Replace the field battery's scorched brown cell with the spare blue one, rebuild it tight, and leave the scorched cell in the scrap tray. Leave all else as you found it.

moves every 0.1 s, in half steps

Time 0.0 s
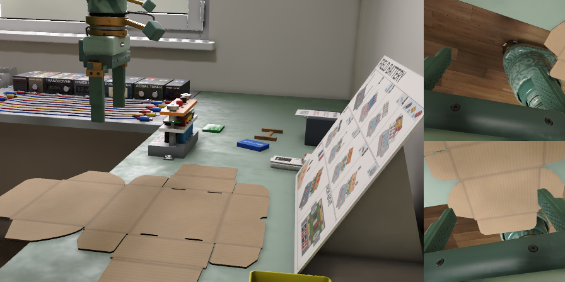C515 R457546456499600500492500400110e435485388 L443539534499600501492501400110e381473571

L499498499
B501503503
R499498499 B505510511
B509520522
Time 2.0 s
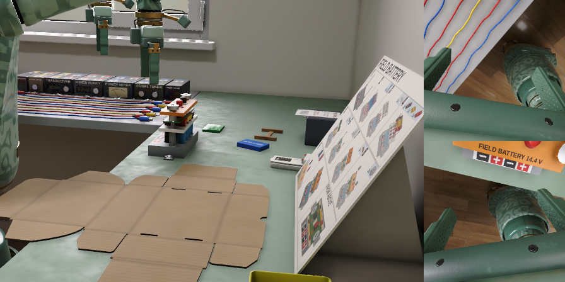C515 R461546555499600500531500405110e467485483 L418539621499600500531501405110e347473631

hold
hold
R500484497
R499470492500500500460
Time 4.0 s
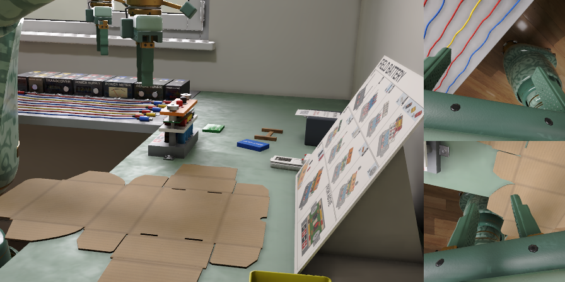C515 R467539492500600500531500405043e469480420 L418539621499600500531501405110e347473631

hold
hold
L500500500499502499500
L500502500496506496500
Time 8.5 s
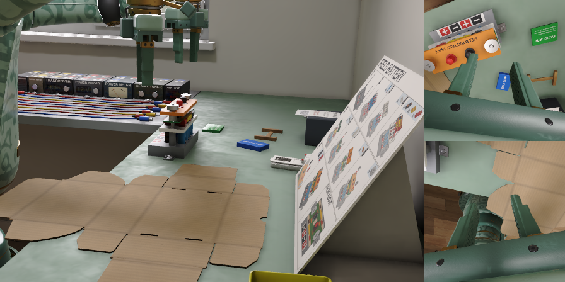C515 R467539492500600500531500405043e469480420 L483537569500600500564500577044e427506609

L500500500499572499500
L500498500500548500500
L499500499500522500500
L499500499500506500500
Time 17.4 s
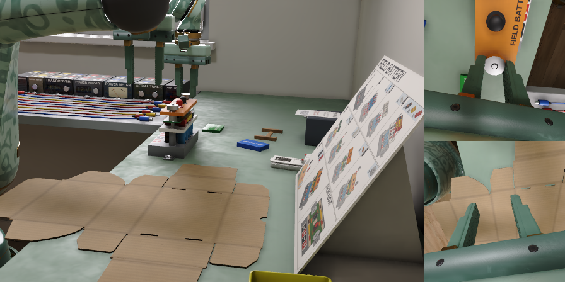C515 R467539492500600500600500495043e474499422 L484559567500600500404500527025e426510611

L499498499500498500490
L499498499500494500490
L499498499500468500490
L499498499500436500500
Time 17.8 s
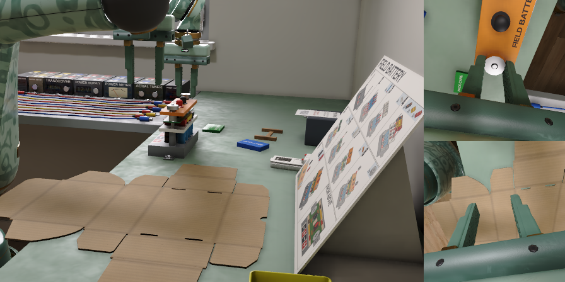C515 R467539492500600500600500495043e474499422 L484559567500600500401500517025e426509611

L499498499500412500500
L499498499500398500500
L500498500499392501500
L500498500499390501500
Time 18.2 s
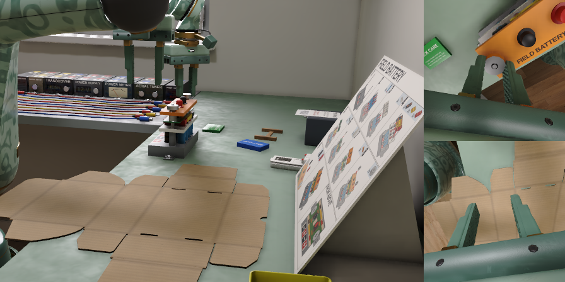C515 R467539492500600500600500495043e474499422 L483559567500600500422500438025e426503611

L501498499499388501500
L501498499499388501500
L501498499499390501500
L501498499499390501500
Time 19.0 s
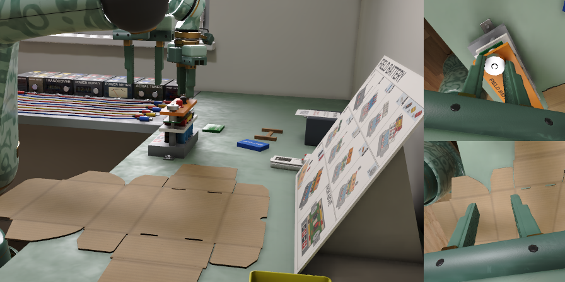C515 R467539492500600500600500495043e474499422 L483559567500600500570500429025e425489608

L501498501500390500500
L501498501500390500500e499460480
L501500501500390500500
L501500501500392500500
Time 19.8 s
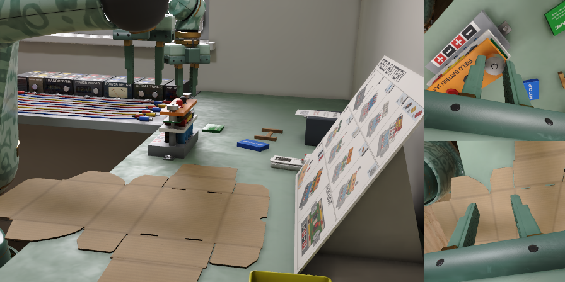C515 R467539492500600500600500495043e474499422 L483559567500600500587500549025e425474599

hold
hold
L499500501500540500519
L499500501501580499500
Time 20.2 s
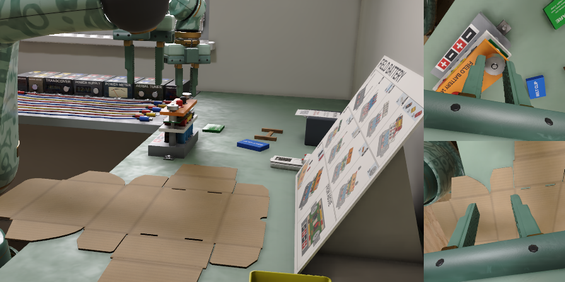C515 R467539492500600500600500495043e474499422 L483559567500600500595500531039e425475599

L499498501501600499500
L499498499500606500500
L499498499501608499500e503546527
L499500501501610499500
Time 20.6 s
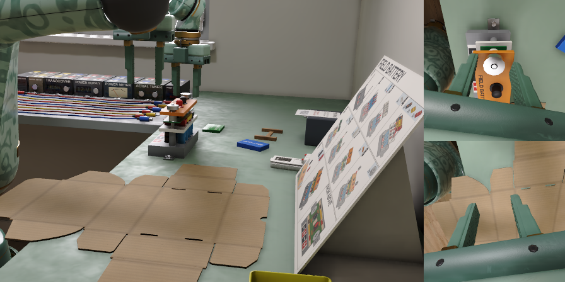C515 R467539492500600500600500495043e474499422 L483559567500600500588500453044e425483605

L499500501501610499500
L500498500501608499500
L499498499500608500500
L499500501500610500500
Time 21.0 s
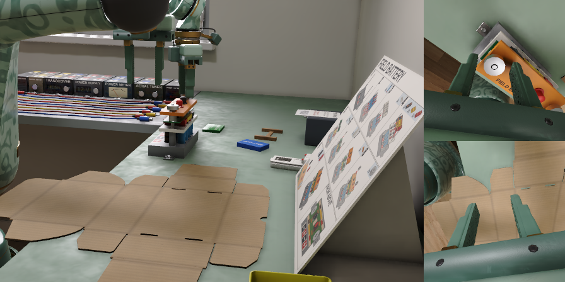C515 R467539492500600500600500495043e474499422 L483559567500600500525500403044e425491609

L500500500501610499500
L499500499501608499500
L499500499501608499500
L499498501501610499500
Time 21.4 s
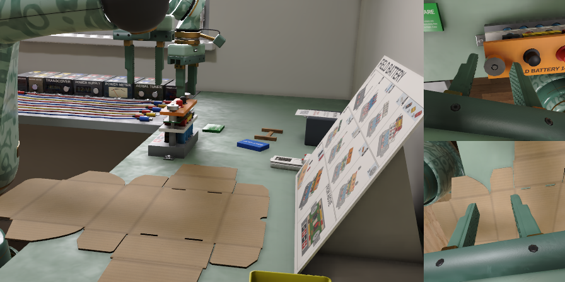C515 R467539492500600500600500495043e474499422 L484559567500600500455500411044e426498611

L499498501501610499500
L499500499500608500500
L499500499500608500500
L500500500501610499500
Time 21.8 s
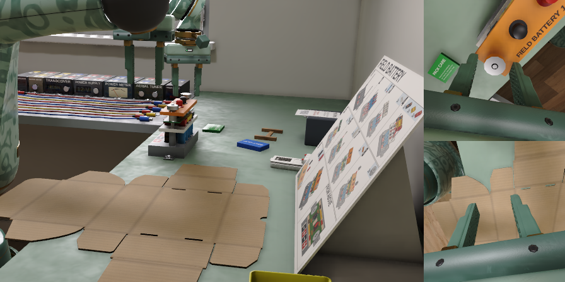C515 R467539492500600500600500495043e474499422 L483559567500600500404500472044e426505611

L500500500501610499500
L499498499501608499500
L499498499501608499500
L497500500501606499500
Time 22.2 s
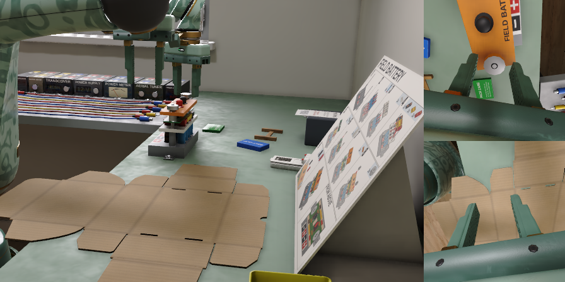C515 R467539492500600500600500495043e474499422 L484559567500600501415500552044e426512611

L499500501500588500500
L500500500500566500500
L499500499500536500500
hold
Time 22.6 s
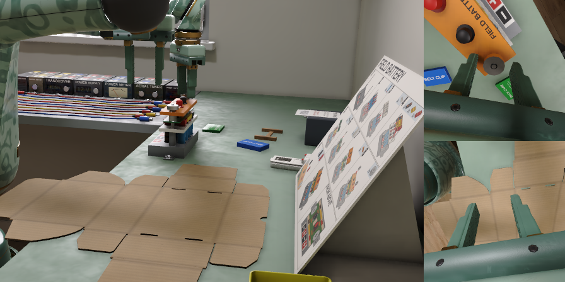C515 R467539492500600500600500495043e474499422 L484559567500600500451500587044e426516610

hold
L499498501500500500460
L500498500500500500460
L500498503501500499474
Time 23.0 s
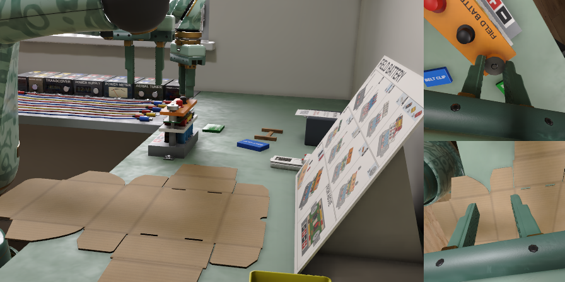C515 R467539492500600500600500495043e474499422 L484559567500600500451499587025e427516610

L499498501
L499498501500492500500
L499498501500454500500
L499498501500412500500
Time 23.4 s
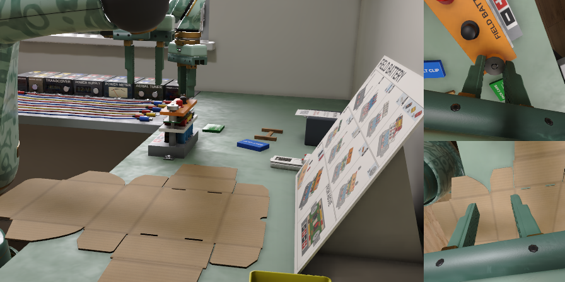C515 R467539492500600500600500495043e474499422 L484559567500600500432500574025e426515610

L499498501500392500500
L499498501500388500500
L499498501499388501500
L500498500499388501500
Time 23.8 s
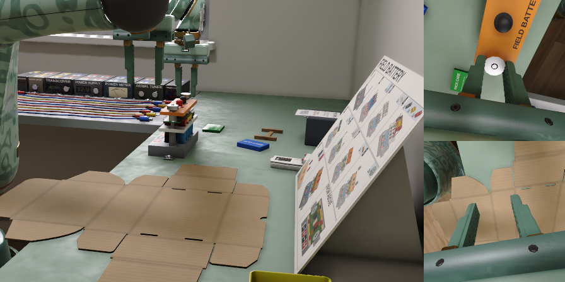C515 R467539492500600500600500495043e474499422 L483559567500600500400500500025e426508611

L500498500499388501500
L500498500499388501500
L500498500499388501500
L500498500499388501500
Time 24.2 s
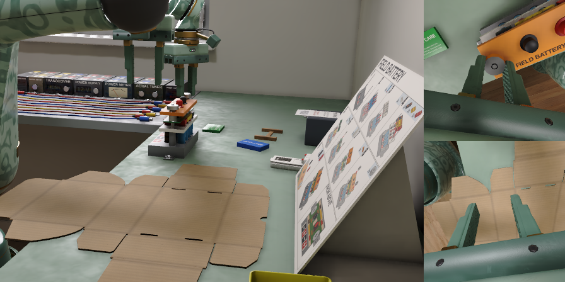C515 R467539492500600500600500495043e474499422 L483559567501600500433501426025e425501611

L500498500499388501500
L501498499499388501500
L501498499499388501500
L501498499499388501500
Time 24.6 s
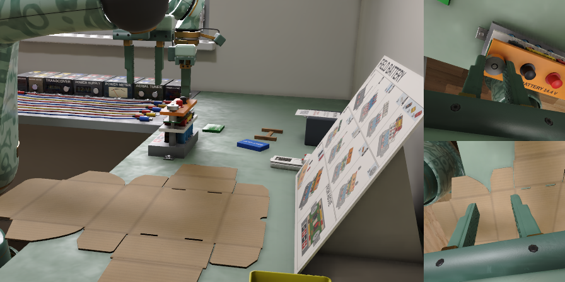C515 R467539492500600500600500495043e474499422 L483559567500600501510501401025e425494610

L501498499499388501500
L501498499499388501500
L501498499499388501500
L501498499500388500500
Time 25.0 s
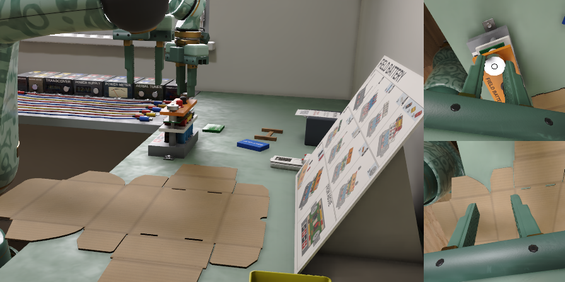C515 R467539492500600500600500495043e474499422 L483559567500600500574501433025e425487607

L500498500500388500500
L500498500500388500500
L500498500500390500500
L500498500499398501500e500466476
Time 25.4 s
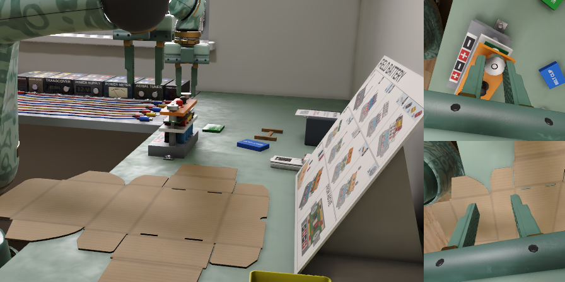C515 R467539492500600500600500495043e474499422 L483559567500600500598500520025e425479603

L500500500499436501500
L500500500500476500500
hold
hold
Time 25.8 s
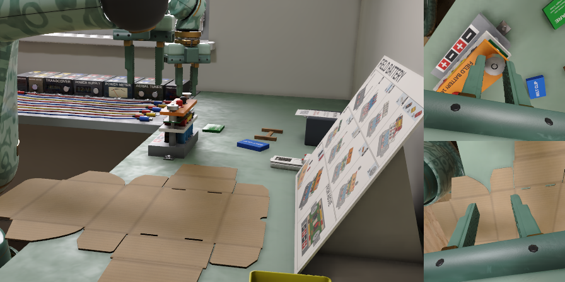C515 R467539492500600500600500495043e474498422 L483559567500600500592500539025e425476601

L500500500500540500519
L500500500500580500500
L500500500500600500500
L499498499501606499500
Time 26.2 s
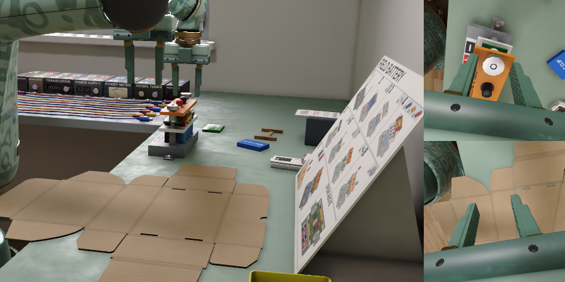C515 R467539492500600500600500495043e474498422 L484559567499600500600501490044e425481604

L497498500500608497500
L497498500500610497500
L499500501501610499500
L500500500501608499500
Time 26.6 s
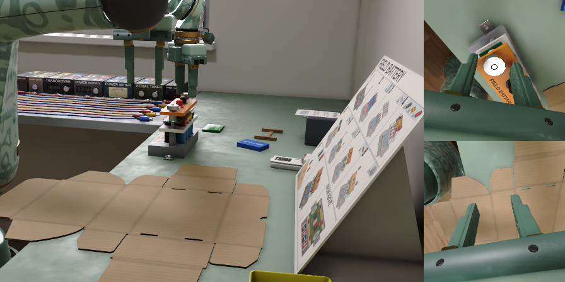C515 R467539492500600500600500495043e474498422 L483559567500600500560500420044e425489608

L500498500500608500500
L500498500500610500500
L499500499501608499500
L497500500501608499500e503526505
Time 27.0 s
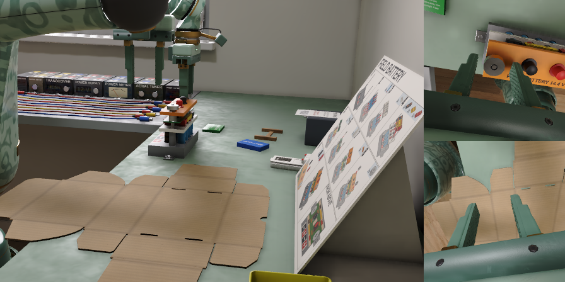C515 R467539492500600500600500495043e474498422 L484558567500600500483500402044e425496610

L499500501501610499500
L500500500501610499500
L499498499501608499500
L497498500501608499500
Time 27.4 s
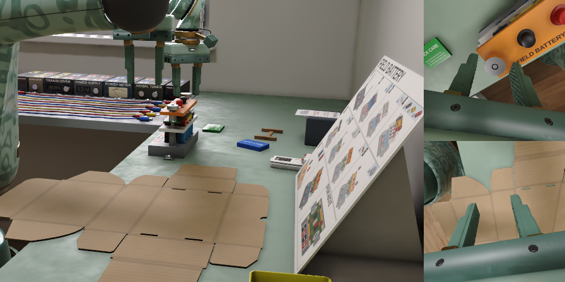C515 R467539492500600500600500495043e474499422 L484558567500600500416500446044e426503611

L499500501501610499500
L500500500500610500500
L499500499500608500500
L499500499501608499500
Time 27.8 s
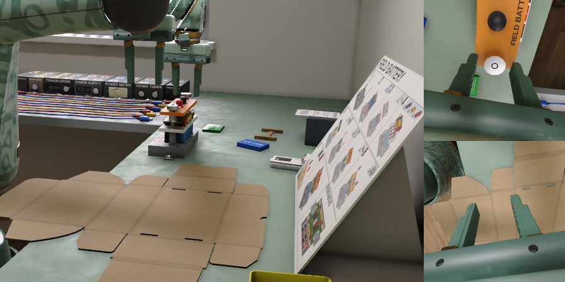C515 R467539492500600500600500495043e474499422 L484559567500600500403500525044e426509611

L499500499501610499500
L499498499501606499500
L499498501501588499500
L499500501500566500500
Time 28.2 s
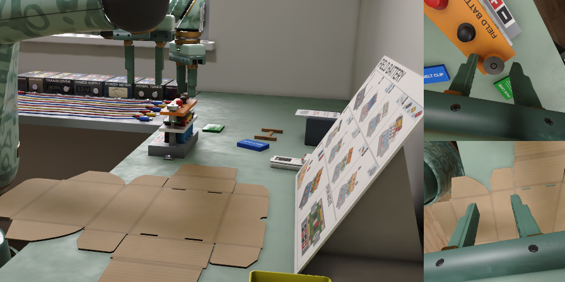C515 R467539492500600500600500495043e474499422 L484558567500600501453499588044e426515610

L500500500500536500500
hold
hold
L497498500500500500460
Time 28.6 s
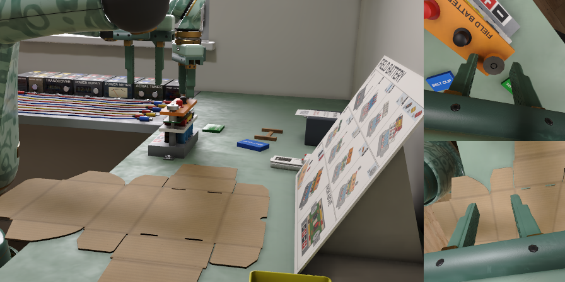C515 R467539492500600500600500495043e474499422 L484559567500600500462499592044e427517610

L497498500500500500460
L500500500500500500460
L499500501500500500490
L499500501500492500490
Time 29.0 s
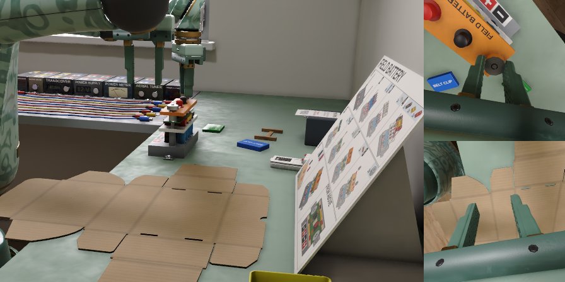C515 R467539492500600500600500495043e474499422 L484558567500600500462500592025e427517610

L499500501500454500490
L499500501500416500500
L499500501500396500500
L499500501500390500500
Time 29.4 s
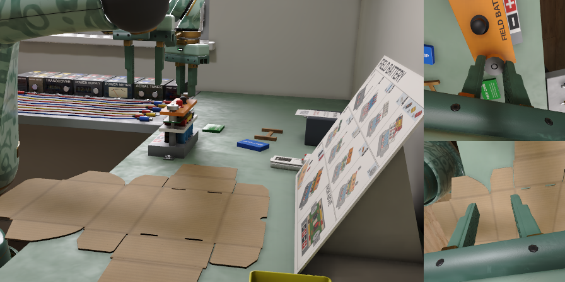C515 R467539492500600500600500495043e474499422 L484558567500600500415500553025e426512611

L499500501499388501500
L499500501499388501500
L499500501500388503500
L500500500500388503500
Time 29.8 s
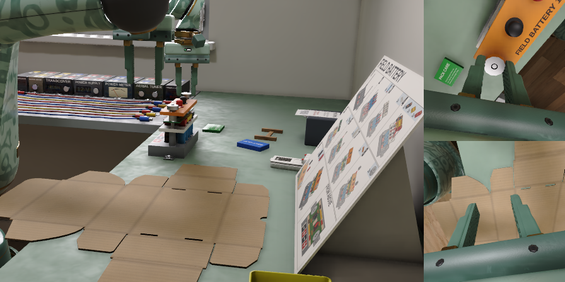C515 R467539492500600500600500495043e474499422 L483558567500600500404500472025e426505611

L500500500500388503500
L500500500499388501500
L500500500499388501500
L500500500499388501500
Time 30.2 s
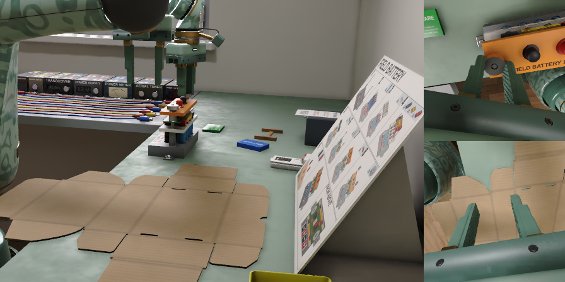C515 R467539492500600500600500495043e474499422 L483558567500600501447501415025e426498611

L500500500499388501500
L500500500499388501500
L500500500499388501500
L500500500499390501500
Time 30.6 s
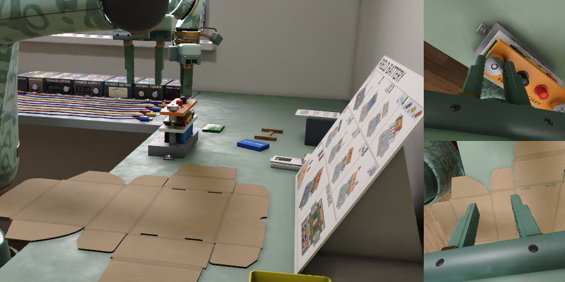C515 R467539492500600500600500495043e474499422 L483558567500600501528501404025e425491609

L500498500499390501500
L500498500499390501500
L500496500500390500500
L501496499500390500500
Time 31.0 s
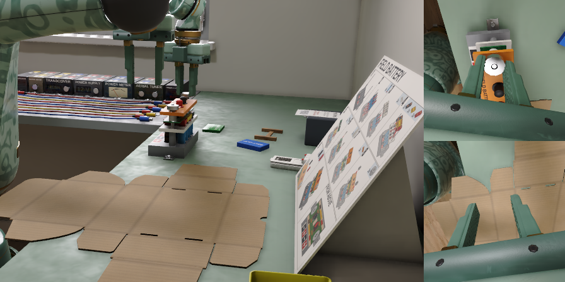C515 R467539492500600500600500495043e474499422 L483558567500600500594500466025e425484606

L499494499499390501500
L499494499500400500500
L499496499500440500500
L500498500500480500500
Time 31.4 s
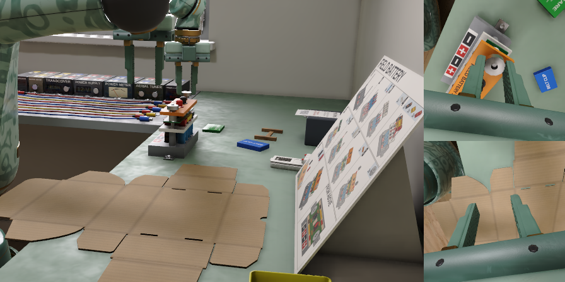C515 R467539492500600500600500495043e474499422 L483558567500600500597500523025e425478602

hold
hold
R502502513500506500500 L499486499
R506508527500512500500 L499474499
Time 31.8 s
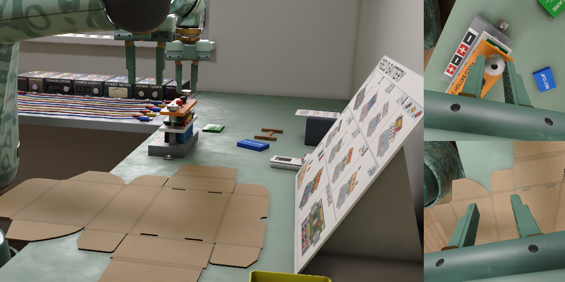C515 R468539494500600500600500492043e475499423 L483556567500600500597500523025e425477602

R511514545500518500500 L499466501500502500500
R517520563500526500500 L499466507500506500500
R519524575500530500500 L497478519500514500500
R521526582501532499500 L496490529500520500500
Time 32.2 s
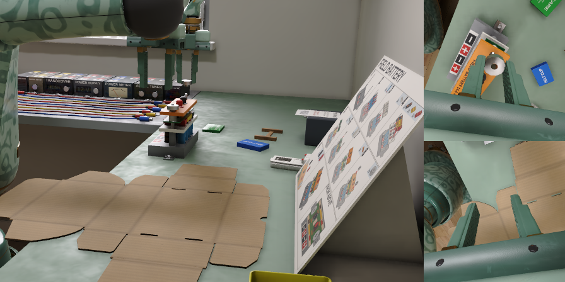C515 R472544508500600499596500473043e478502436 L483550570500600500599500516025e423475603

R522526584501534499500 L494496540500528500500
R521524582501536499500e503528581 L494498546500534500500
R520524577501534499500e499546577 L494500549500536500500
R517522568501528499500e494554570 L493500550501536499500
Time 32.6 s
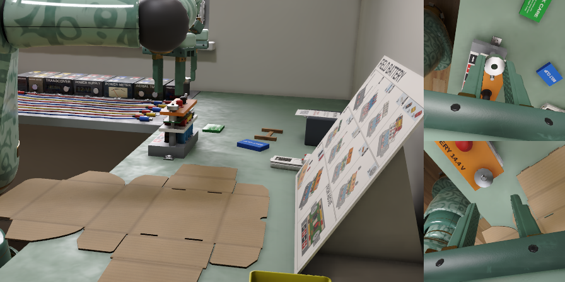C515 R476548524500600499587500451043e479508453 L482550578500600500600500494025e419478610

R512516550501520499500e492542554 L493498550501536499500
R508510534501514499500e494526534 L493498547500536500500
R505504515e497514516 L494504549500536500500
R502500504 L494514549501536499500
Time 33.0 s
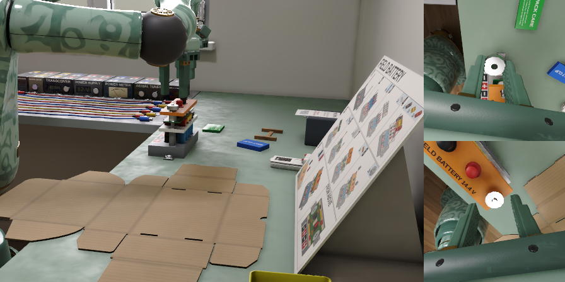C515 R479551532500600500581500442043e478514462 L481551591500600500593500463025e415482617

L494534546501534499500
L494554543500532500500
L496578534500526500500
L499596523501518499500
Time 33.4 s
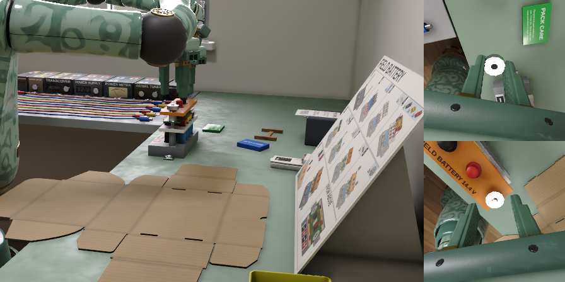C515 R478551532500600500582500442043e478514462 L480565599500600500583500444025e413492622

L498596511e511546502
L499584504501502499500
L500564500
L499548499500500500500
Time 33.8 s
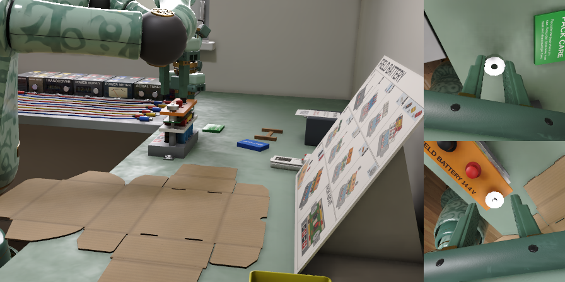C515 R478551532500600500582500442043e478514461 L480582600500600500581500442025e416501622

L499532499
L497518500
L500506500
L499502499500500500519
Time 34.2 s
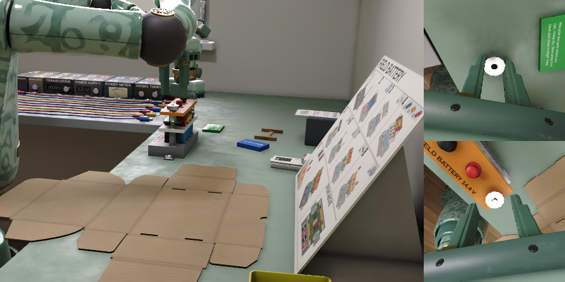C515 R478551532500600500582500442043e478514461 L480586600500600500581500442025e416504621

L499500499
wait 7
R499498499
hold
hold
R497506497
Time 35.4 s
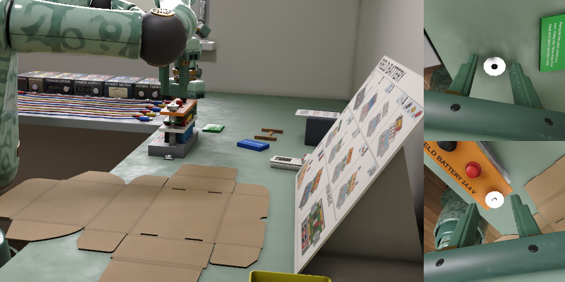C515 R478551531500600500582500442043e478514461 L480586600500600500581500442044e416504621

R496516496500502500500
R497524497
R499526499
R497524500
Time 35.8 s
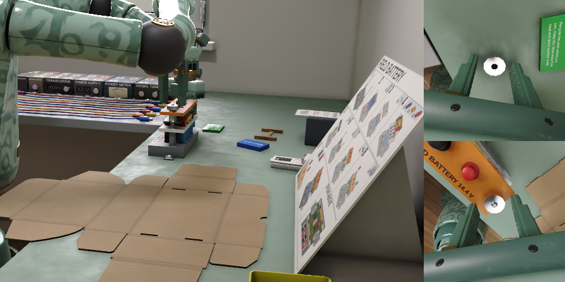C515 R478557531500600500581500441043e478518461 L480586600500600500581500442044e416504621

R497520500
hold
R499502499
hold
R500498500500500500460
